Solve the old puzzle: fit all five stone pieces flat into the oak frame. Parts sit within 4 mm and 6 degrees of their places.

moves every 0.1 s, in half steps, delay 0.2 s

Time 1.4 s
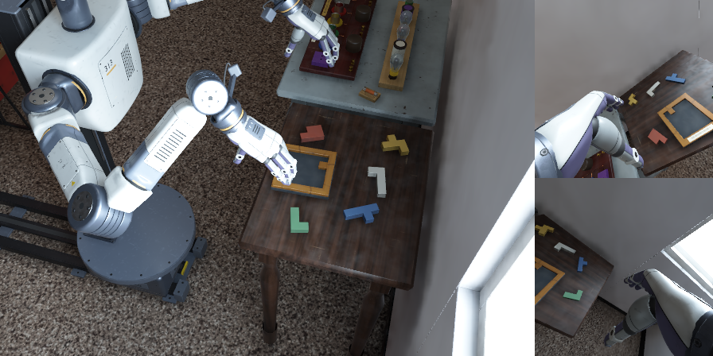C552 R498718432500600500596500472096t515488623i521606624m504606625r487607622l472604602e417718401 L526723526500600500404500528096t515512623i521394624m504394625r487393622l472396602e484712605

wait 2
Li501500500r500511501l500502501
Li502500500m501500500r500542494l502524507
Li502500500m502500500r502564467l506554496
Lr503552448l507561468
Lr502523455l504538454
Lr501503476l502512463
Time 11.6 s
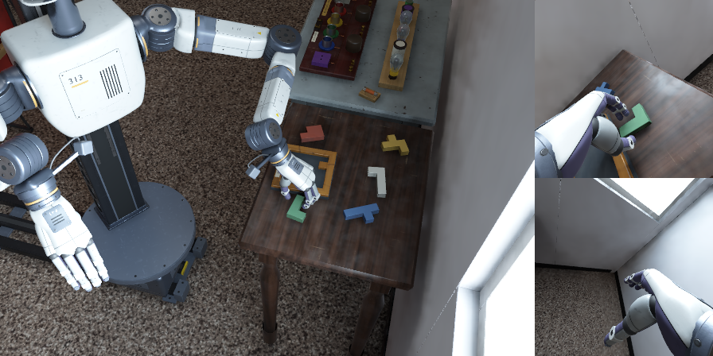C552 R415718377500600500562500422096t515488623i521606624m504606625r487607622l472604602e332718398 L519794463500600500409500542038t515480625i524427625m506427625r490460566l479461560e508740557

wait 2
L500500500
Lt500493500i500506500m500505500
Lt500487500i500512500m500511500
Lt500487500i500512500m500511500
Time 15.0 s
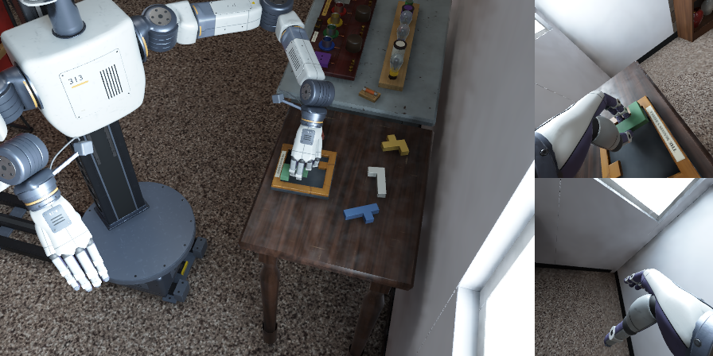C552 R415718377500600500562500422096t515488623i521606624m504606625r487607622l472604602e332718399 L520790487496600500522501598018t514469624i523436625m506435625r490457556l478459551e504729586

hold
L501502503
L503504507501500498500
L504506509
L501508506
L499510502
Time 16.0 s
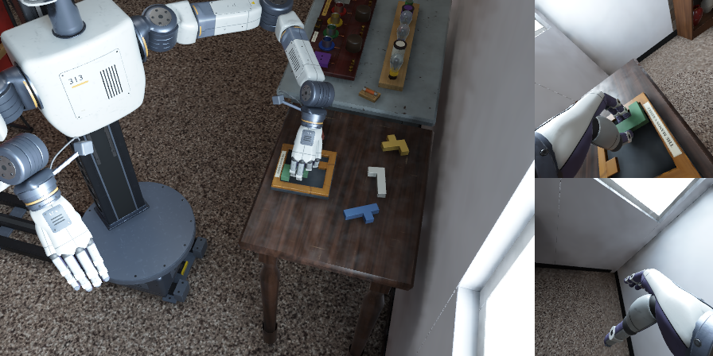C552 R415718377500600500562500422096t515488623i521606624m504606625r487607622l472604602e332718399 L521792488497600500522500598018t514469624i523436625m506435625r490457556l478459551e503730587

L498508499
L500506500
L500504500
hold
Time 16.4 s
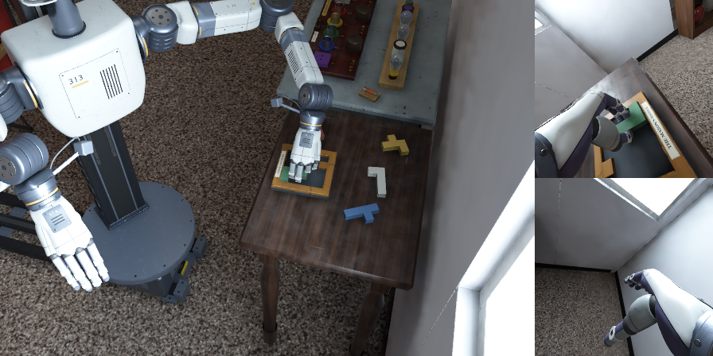C552 R415718377500600500562500422096t515488623i521606624m504606625r487607622l472604602e332718399 L520794488497600500521501598018t514469624i523436625m506436625r490457556l478459551e503730587

hold
Lt500493498i500503499m500503499
L500502500t500499500i500501500m500501500
Lt500502500i500498500m500498500
Lt500504500i500496500m500496500
L500500500t500510500i500490500m500490500r500501502l500500501
L500494500500498500500t501513500i500489500m500489500r500502504l500501503
L500470500500496500500t501509500i500493500m500493500r500501503
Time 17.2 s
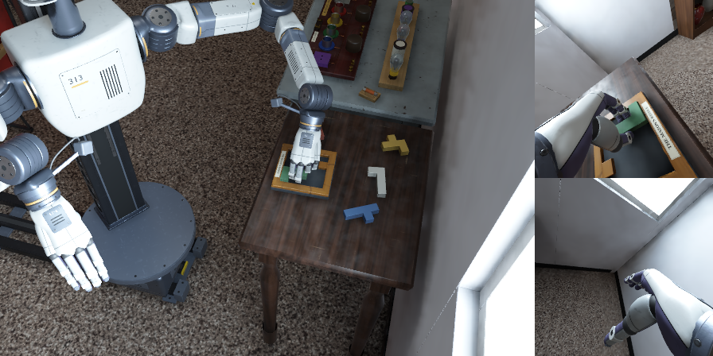C552 R415719377500600500562500422096t515488623i521606624m504606625r487607622l472604602e332718399 L520794488497600500521500598023t514472624i524434625m506434625r490457556l478459551e503730587

L501450503501490498500r500501506l501502505
L503454511501472498500r500501505l501500503
L506474518501452498500r500500504l500500503
L505490522499442497500i500499500r500500502l500500502
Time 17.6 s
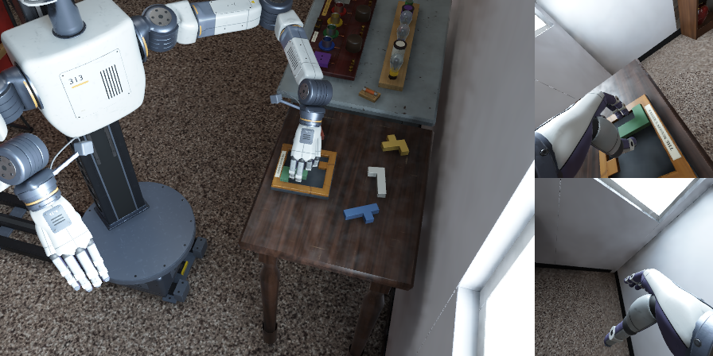C552 R415718377500600500562500422096t515488623i521606624m504606625r487607622l472604602e332718399 L520788489498600501515500599044t515483624i524424625m506424625r490459561l478460555e502728590

L505496522499438497500r500500502
L505498522499438497500l501500501
L506498520501436498500l501500501
L506500520501436498500r500500501
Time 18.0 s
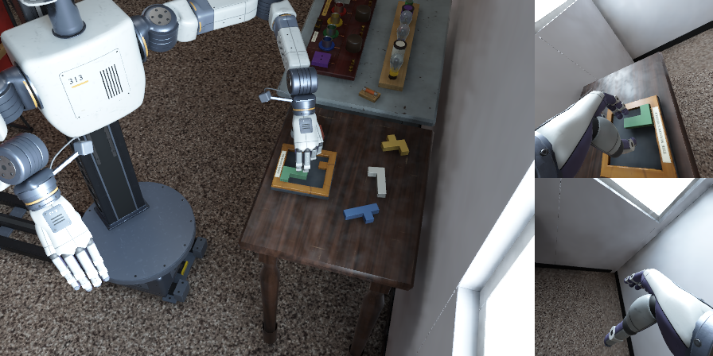C552 R415718377500600500562500422096t515488623i521606624m504606625r487607622l472604602e332718399 L521785493500600500474500597044t515483624i524423625m506424625r490460565l478460558e499725597

L506500520502436497500
L506500520502436497500l500501501
L506498520501438498500
L506498520501438498500
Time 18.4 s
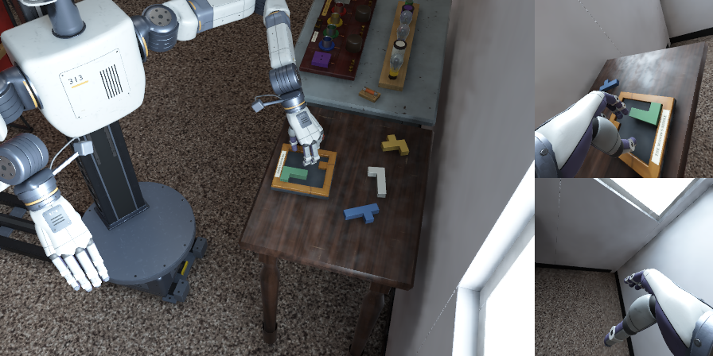C552 R415718377500600500562500422096t515488623i521606624m504606625r487607622l472604602e332718399 L523785497501600501439500579044t515483624i524423625m506424625r490460566l479460559e498724598

L506498520503436499500
L506500520503436499500
L506500520504438500500e519506465
L506500520504438500500e519510462
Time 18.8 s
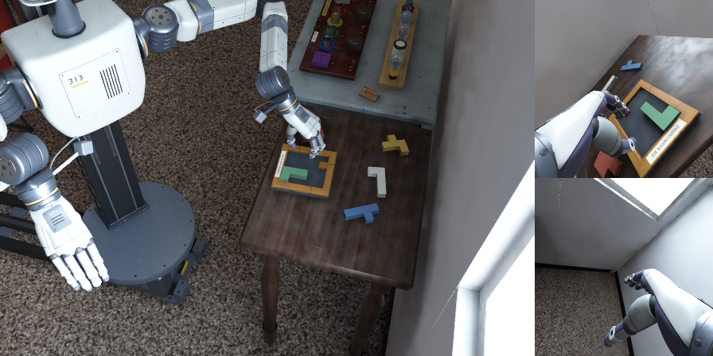C552 R415718377500600500562500422096t515488623i521606624m504606625r487607622l472604602e332718399 L524785502501600503410500544044t515483624i524423625m506424625r490460566l479461560e500726595

L508498521504438500500e518510459
L506502520504438500500
L506500520504438500500
L506498520504438500500
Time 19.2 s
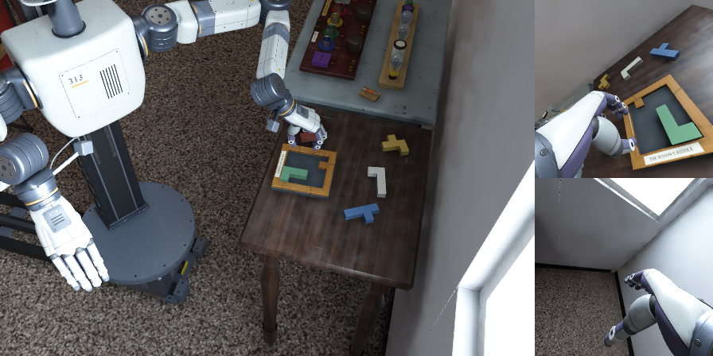C552 R415718377500600500562500422096t515488623i521606624m504606625r487607622l472604602e332718398 L525784507499600505400500495044t515483624i524423625m506424625r490460566l479461560e504729585

L508498521503438502500
L508500521503438502500
L508500521503438502500e510496469
L505500522503438502500e512468470
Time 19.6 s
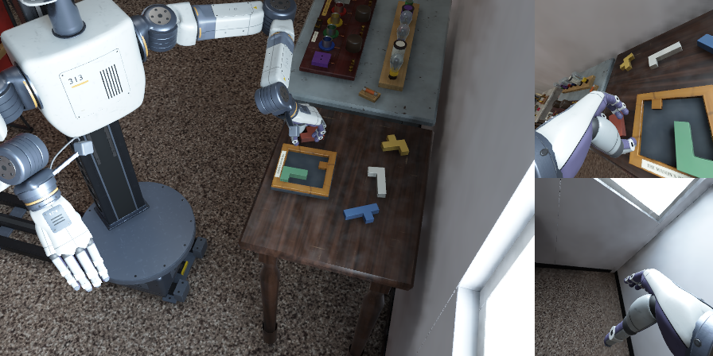C552 R415718377500600500562500422096t515488623i521606624m504606625r487607622l472604602e332718398 L527784511497600507410500457044t515483624i524423625m506424625r490460566l479461560e506731580

L508498521503438502500e512446472
L507498523501438503500e509450477
Re500502500 L509500524501438503500e505464484
Re500504500 L508506529502438504500e504480490
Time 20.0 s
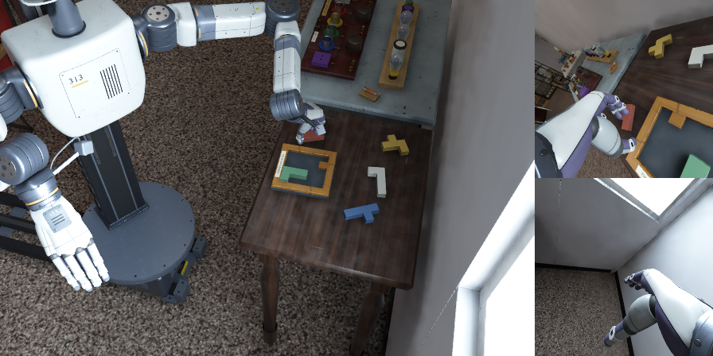C552 R415718377500600500562500422096t515488623i521606624m504606625r487607622l472604602e332718398 L528784515492600506437500422044t515483624i524423625m506424625r490460566l479461560e508726574

Re502502501 L511512535502438504500e501490498
L514520542501440503500e500502512
L516522547501440503500
L511522542501450503500
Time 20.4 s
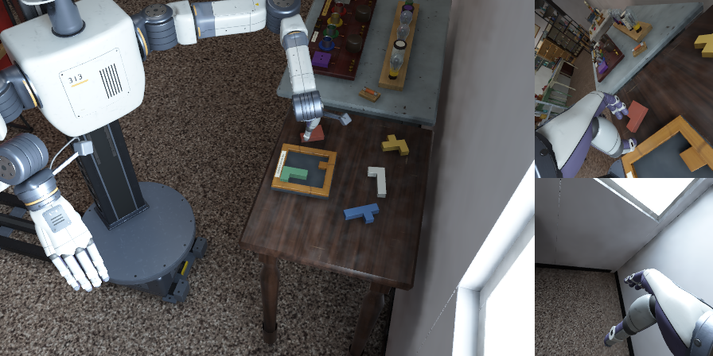C552 R415719377500600500562500422096t515488623i521606624m504606625r487607622l472604602e332718398 L529785521488599503478500403044t515483624i524423625m506424625r490460566l479461560e509720572

L510520534499462502500
L506510518500478500500
L503504507500492500500
hold
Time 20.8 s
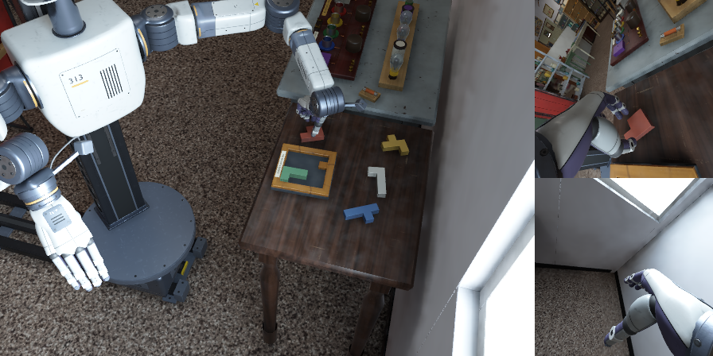C552 R415718377500600500562500422096t515488623i521606624m504606625r487607622l472604602e332718399 L532790529486599498514500401044t515483624i524423625m506424625r490460566l479461560e508722575

hold
hold
L500504500t500509500i500491500m500490500
L498510499
L499520497
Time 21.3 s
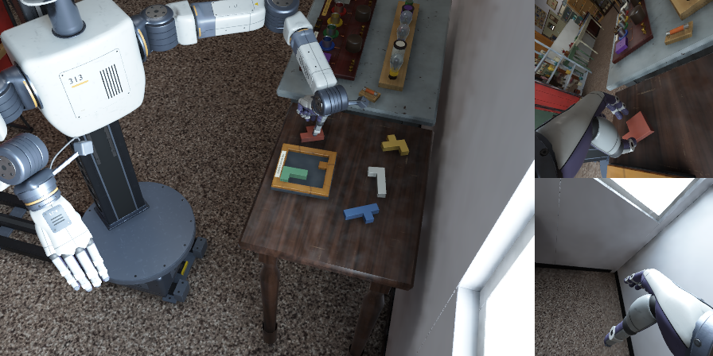C552 R415718377500600500562500422096t515488623i521606624m504606625r487607622l472604602e332718399 L532790530486599497518500402045t515483624i524423625m506424625r490460566l479461560e508723576

L501528498
L503530499
L500526500
L500516500
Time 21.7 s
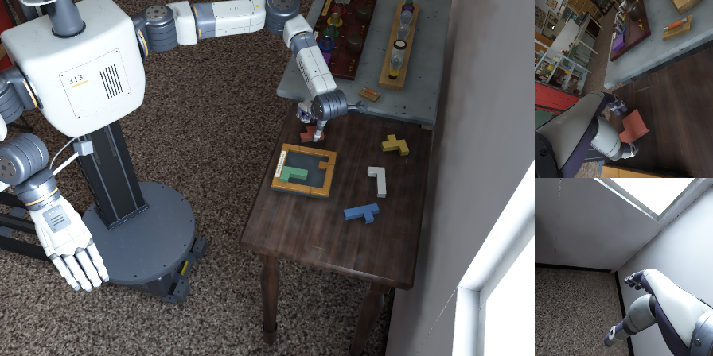C552 R415718377500600500562500422096t515488623i521606624m504606625r487607622l472604602e332718399 L532795530486599498518500402062t515492624i524415625m506414625r490460566l479461560e508724575

hold
hold
hold
Lt500487500i500513500m500512500
hold
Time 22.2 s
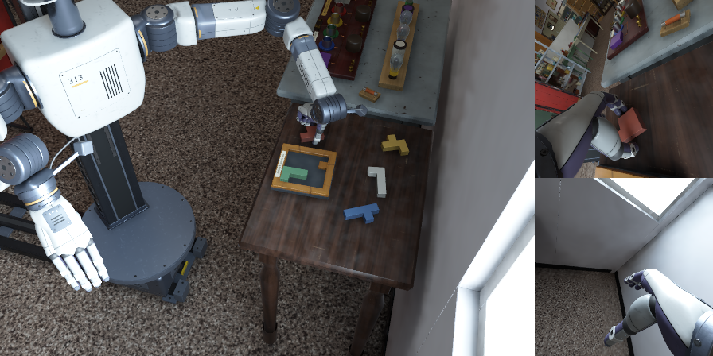C552 R415718377500600500562500422096t515488623i521606624m504606625r487607622l472604602e332718399 L532797530486599497518500402063t515492624i524414625m506414625r490460566l479461560e508725574

Lt500488500i500512500m500512500
Lt500498500i500499500m500503500
Lt501496499i500501500m500500499r500500499l500499499
Lt501489498i499504499m500502499r500500497l501500498
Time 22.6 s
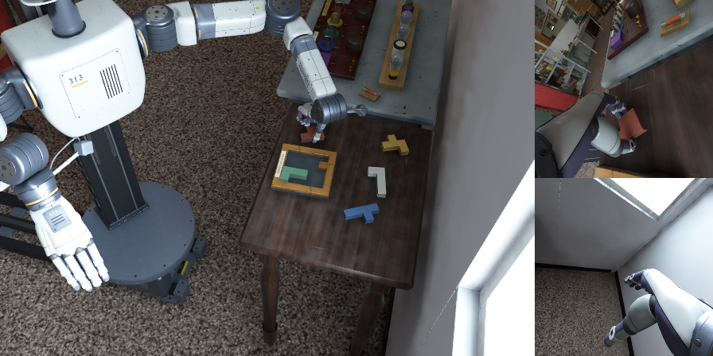C552 R415718377500600500562500422096t515488623i521606624m504606625r487607622l472604602e332718398 L532797530486599497518500402044t515484625i524425625m506425625r490460566l479461560e508725574

Lt501486498i499507499m500505499l501500497
Lt500488498m500506499r500500497l501500497
L500486500t501486498i499509499m500508499r500500497
L500464500r500500497l501500498
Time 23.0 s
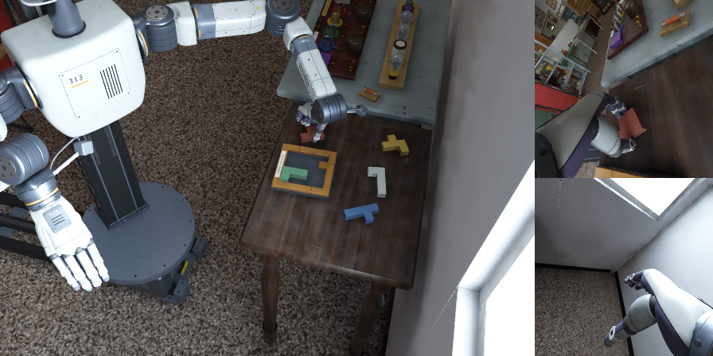C552 R415718377500600500562500422096t515488623i521606624m504606625r487607622l472604602e332718399 L533797530486599497518500402042t515482624i524424625m506424625r490460563l479461557e508725574

L497448493500510500500r500500497l500500498
L492444486500526500500r500500497l500500498e502478501
Re497498501 L489458477500542500500e501476494
L486480470500554500500r500499497l500499498e503484488
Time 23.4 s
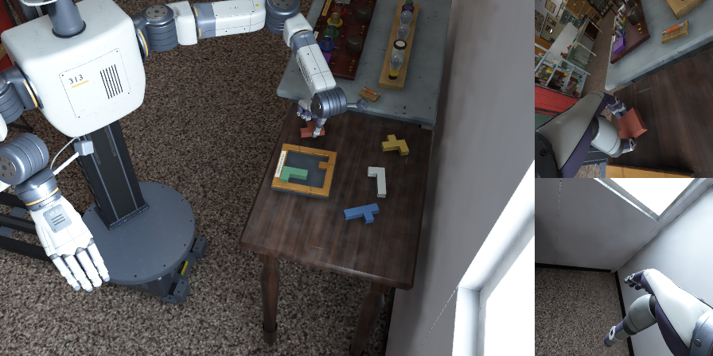C552 R416718377500600500562500422096t515488623i521606624m504606625r487607622l472604602e332717398 L532789529486599498509500400042t515482624i523425625m507425625r491460560l479461554e508722575

L485496467500558500500e503494488
L485500467502558501500e503494488
L484500469501558498500r499499499l500499499
L484498469501558498500
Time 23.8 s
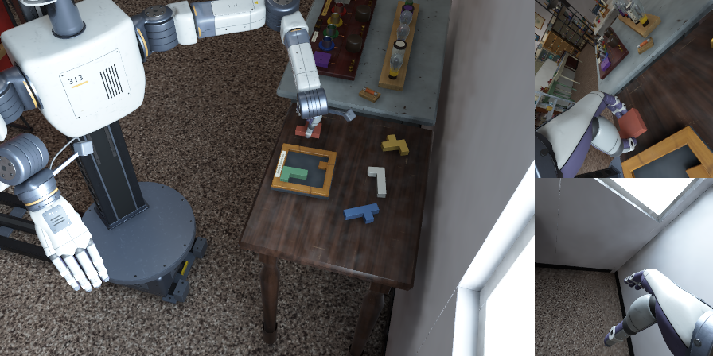C552 R415719376500600500562500422096t515488623i521606624m504606625r487607622l472604602e332717399 L529786523486599503475500403042t515482624i523425625m507425625r491459557l479460552e508720574

L484498469500558500500
L485500467500558500500t500485497i500508499r500499499l500499499
L484500469500558500500
L484500469500558500500
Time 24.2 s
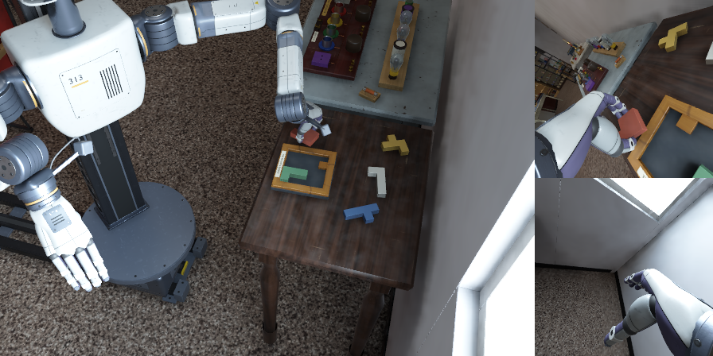C552 R415718377500600500562500422096t515488623i521606624m504606625r487607622l472604602e332717399 L526786516490599510433501426042t515482624i524425625m507425625r490458556l478459551e508719572

L484500469500558500500
L484500469498558499500e497492512
L484500469497558501500
L484498469500558500500
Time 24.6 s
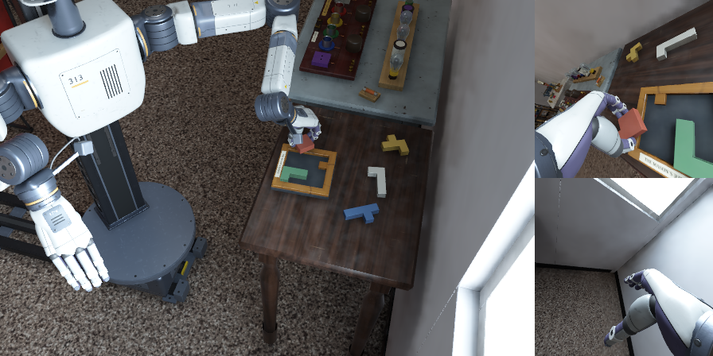C552 R415718377500600500562500422096t515488623i521606624m504606625r487607622l472604602e332717399 L523786509495599513408501460042t514482624i524425626m507425626r490458556l478458551e508719573

L483498471500556500500
L483500471500556500500
L486504473498552499500t502485498m499507498r500499500
L489510479498542499500
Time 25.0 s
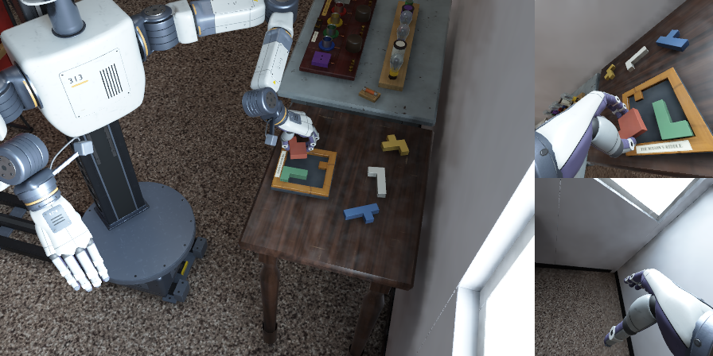C552 R415719377500600500562500422096t515488623i521606624m504606625r487607622l472604602e332717399 L519786503501599514400501501042t514482624i524425626m507425626r490458556l478458551e507719577

L494510487499526502500
L497504493499512502500
L499500497
hold
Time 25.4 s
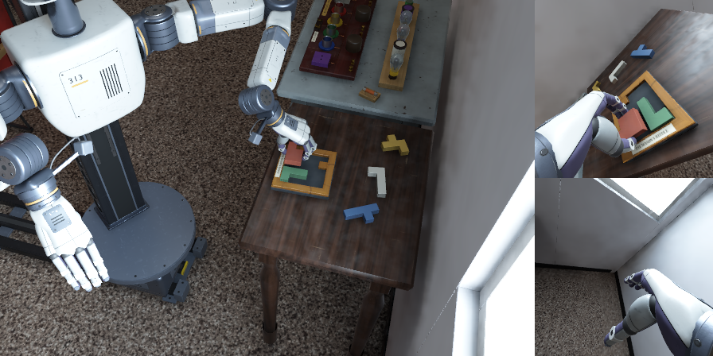C552 R415718377500600500562500422096t515488623i521606624m504606625r487607622l472604602e332717399 L518788500503599513402500522042t515482625i524425626m506425625r490457556l478458551e507719579

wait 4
L499502502
L501504503501498498500
L502508504
L502510501503498499500
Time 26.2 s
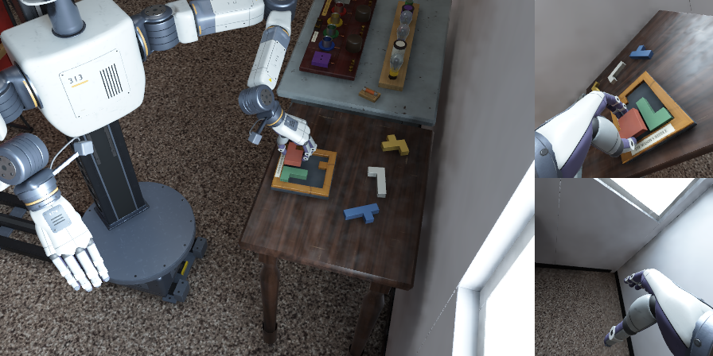C552 R415718377500600500562500422096t515488623i521606624m504606625r487607622l472604602e332717399 L518788500503599513402501522042t515482625i524425626m506425625r490457556l478458551e507719579

L500512500
L498512496
L499510497e501496491
L499510497
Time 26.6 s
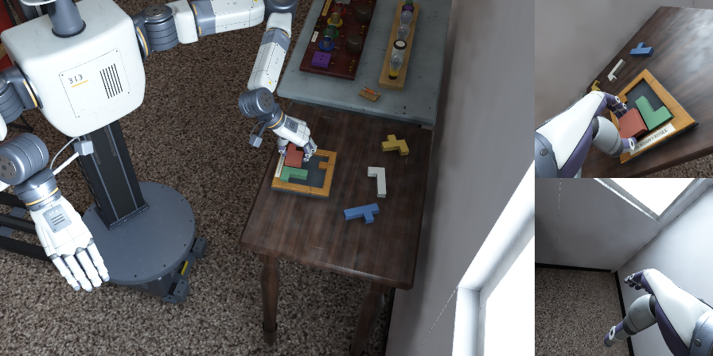C552 R415718377500600500562500422096t515488623i521606624m504606625r487607622l472604602e332717399 L518790500504599514402501521042t515482625i524425626m506425625r490457556l478458551e507720578

L499508497
L496508500
L496504500500502500500
L497504501
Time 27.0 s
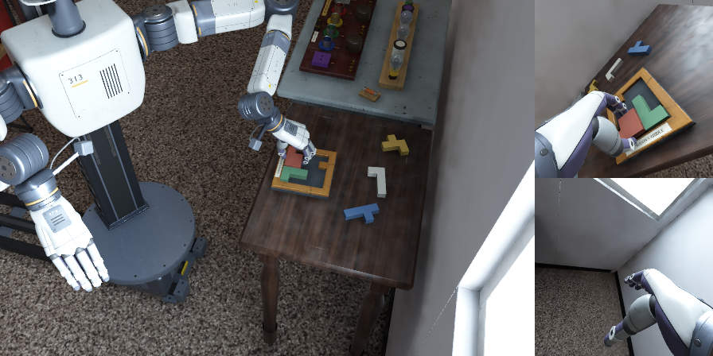C552 R415718377500600500562500422096t515488623i521606624m504606625r487607622l472604602e332717399 L518792500504599514402501521042t515482625i524425626m506425625r490457556l478458551e507720576

hold
L500500500
hold
hold
hold
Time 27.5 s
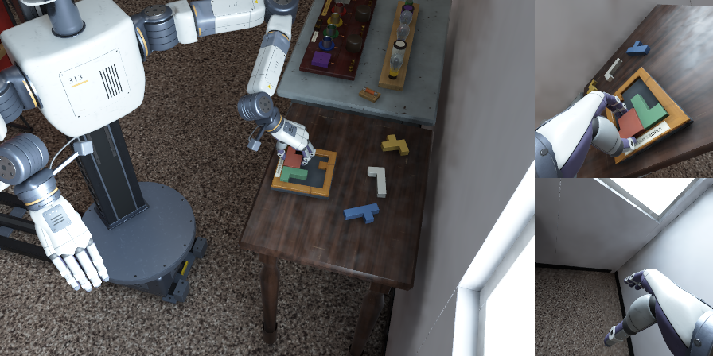C552 R415718377500600500562500422096t515488623i521606624m504606625r487607622l472604602e332717399 L518792500504599514402501522042t515482625i524425626m506425625r490457556l478458551e507720576

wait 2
L500498500t501487498i499507499
Lt501494499i499503499m500503499
Lt500501500i500499500m500499500
Lt500503500i500497500m500497500
L500496500t500504500i500495500m500495500
L500492500t500506500i500493500m500493500r500501502l500501501
L508476498t500505500i500495500m500495500r500502506l501502505
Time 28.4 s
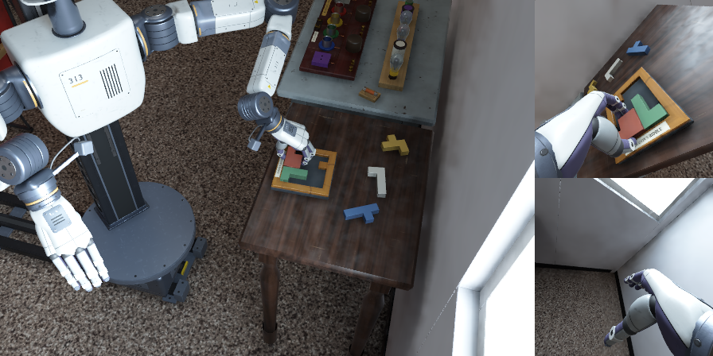C552 R415718377500600500562500422096t515488623i521606624m504606625r487607622l472604602e332717399 L518792500504599514402501522046t515484625i524423626m506423625r490457556l478458551e507720576

L524462496497498501500t500503500m500498500r500501504l500502504
L564464488494494501500r500503504l501502504
L601478480492492502500r500502504l500501505
L623492475492492502500t500499500
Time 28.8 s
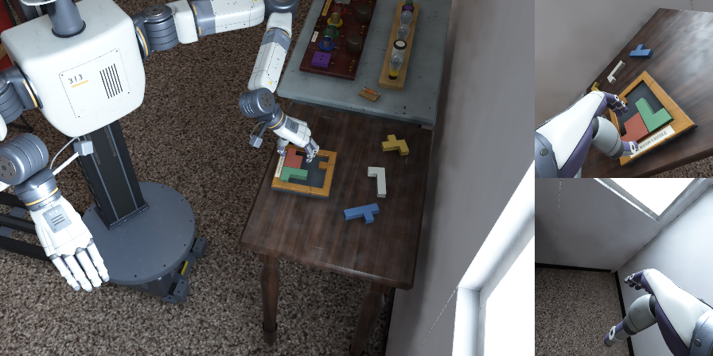C552 R415718377500600500562500422096t515488623i521606624m504606625r487607622l472604602e332717399 L520788499504599514402501521057t515489625i524417626m506417625r490459560l478460554e507719578

L629498474490492501500e507494474
L631498475490490501500r500500502
L629498474490490501500
L625508473490492501500r500499501
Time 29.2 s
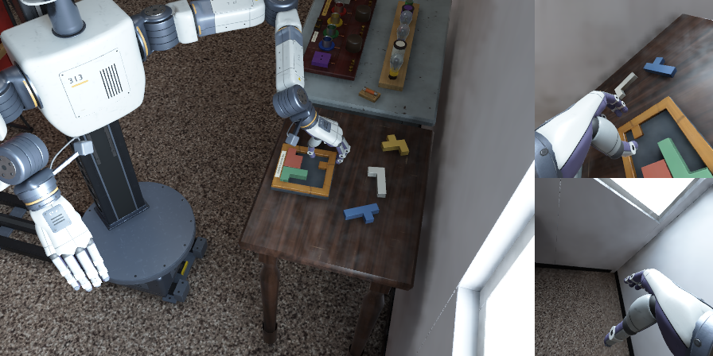C552 R416718377500600500562500422096t515488623i521606624m504606625r487607622l472604602e332717399 L543785494501600508401500515057t515489625i524417626m506417625r490461564l478461559e508718575

L622520474491494499500r500499501
L600528479494494499500
L575528485e508514446
L539518491e503506469
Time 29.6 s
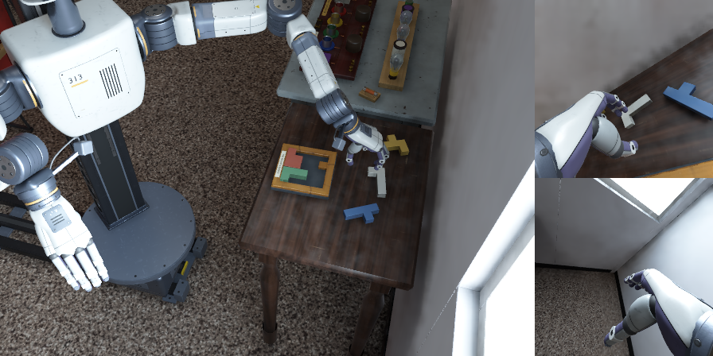C552 R415718377500600500562500422096t515488623i521606624m504606625r487607622l472604602e332717399 L569786489499600501400499509056t515489625i524417626m506417625r490460566l478461559e510719565

L514508497e500500488
L501502498498500499500
hold
hold
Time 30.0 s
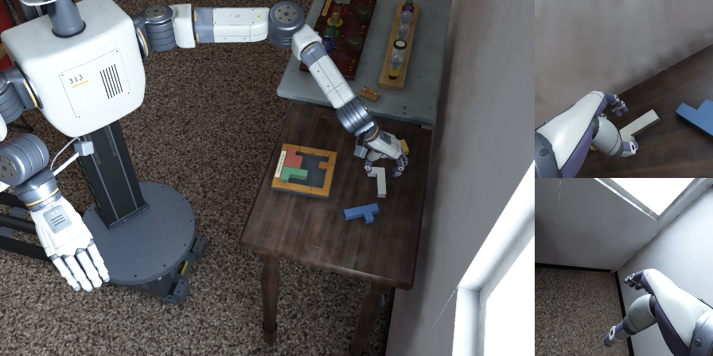C552 R415718377500600500562500422096t515488623i521606624m504606625r487607622l472604602e332717399 L579790487500600500400500508056t515489625i524417626m506417625r490460566l478461559e511721557

hold
L500516500t500495500i500505500m500505500
L501532498
L501538498i500505500m500505500
